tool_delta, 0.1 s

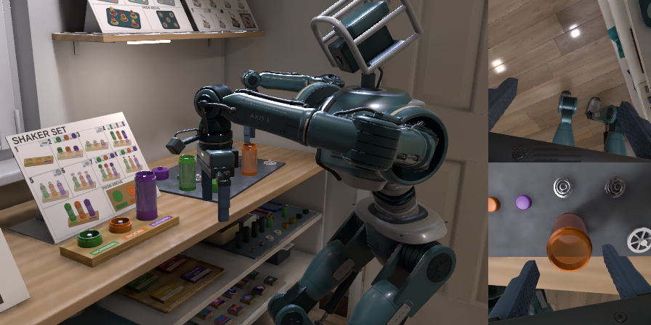R 26 410 1737, 0 100 0, 25 0 97, 70. L -54 359 925, 0 100 0, -33 0 95, 110. Base. Camera 558, 0 28 96, 100 -1 0

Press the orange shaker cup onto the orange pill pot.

R500500500500500500510 L500500500 B500500500
